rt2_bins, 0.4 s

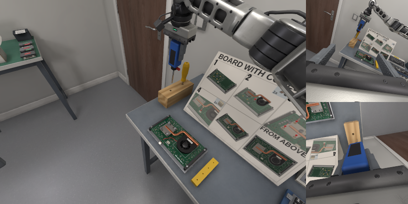R 614 -195 258, 13 -4 -99, 84 54 9, 42. L 291 267 268, 61 -79 -7, -77 -61 18, 110. Base. Head -10 45. Camera 120 -14 506, 70 -12 -71, -17 -98 0

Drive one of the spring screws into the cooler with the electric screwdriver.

0 78 122 142 140 107 174 181 128 128 128 128 128 128 0 128 128 128 128 128
